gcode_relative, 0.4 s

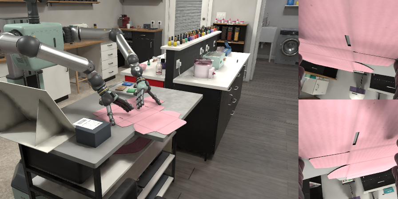R 724 -84 30, 62 9 -78, 8 98 18, 126, tips 0 -74 145, 23 74 147, 0 74 147, -23 74 147. L 783 139 27, 60 -39 -70, 40 90 -17, 126, tips 0 76 145, 23 -74 147, 0 -74 147, -23 -74 147. Base. Camera 1394 -1099 588, -42 84 -36, 89 45 1

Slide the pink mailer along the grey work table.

T1 G91 G1 X-30.3 Y-6.7 Z0.0 A0.0 B2.4 C-1.3 S126.1
T1 M100 (thumb) 0.0 -0.9 -0.7
T2 G91 G1 X-24.9 Y-8.1 Z-0.2 A0.9 B2.7 C-1.0 S126.1
T2 M100 (thumb) 0.0 -1.1 0.1
